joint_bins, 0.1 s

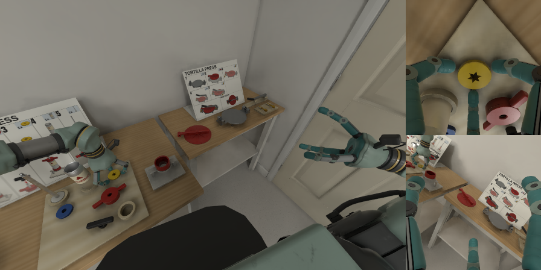R joints 1 127 -81 122 27 99 72, 277 -439 270, 79 60 -7, 60 -80 -4, 142, tips 0 -82 147, 71 41 147, -71 41 147. L joints 90 33 -112 82 -109 80 -70, 559 216 6, 0 0 -100, -10 -99 0, 58, tips 0 37 138, 32 -18 138, -32 -19 138. Torso joints 344. Base. Camera 101 -30 575, 68 -25 -69, -35 -94 0

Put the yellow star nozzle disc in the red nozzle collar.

128 128 128 128 128 128 128 255 128 128 128 128 128 128 128 128 128 128 128 128 128 128 128 128 91 128 125 125 126 129 126 130 129 126 128 128 128 128
